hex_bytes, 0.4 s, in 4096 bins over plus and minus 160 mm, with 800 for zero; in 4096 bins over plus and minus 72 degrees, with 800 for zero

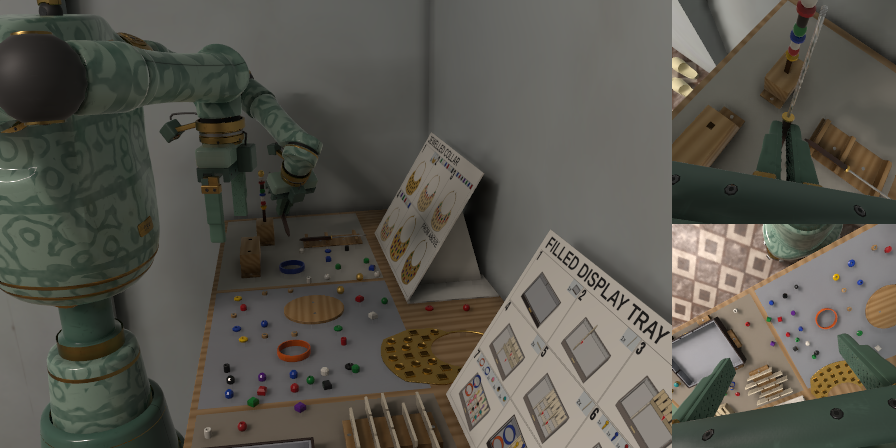R -170 305 929, 0 100 0, 13 0 99, 110. L -148 479 1532, -30 80 51, 87 1 50, 7. Base. Camera 591, -1 32 95, 100 4 0

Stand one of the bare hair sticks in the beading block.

8008008008008008000008366D8799A099715E7FFF800800800
